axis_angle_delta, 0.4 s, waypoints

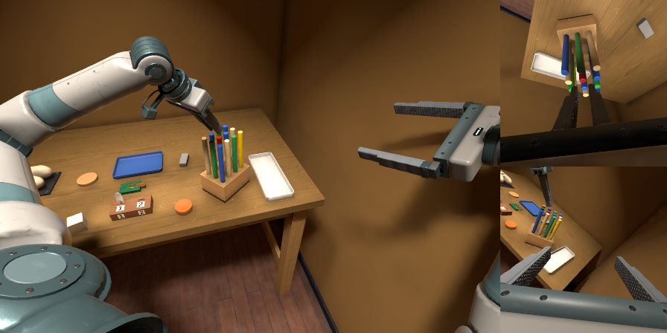R 644 75 1146, 33 89 -30, 89 -19 42, 128. L 566 489 1055, 57 -2 -82, 4 100 0, 21. Camera 125 52 1400, 64 45 -63, 58 -82 0

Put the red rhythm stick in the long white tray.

right position: 0.0 0.0 0.0; rotation: 0.69 -0.71 -0.13 0.1
left position: 1.1 -0.1 -5.3
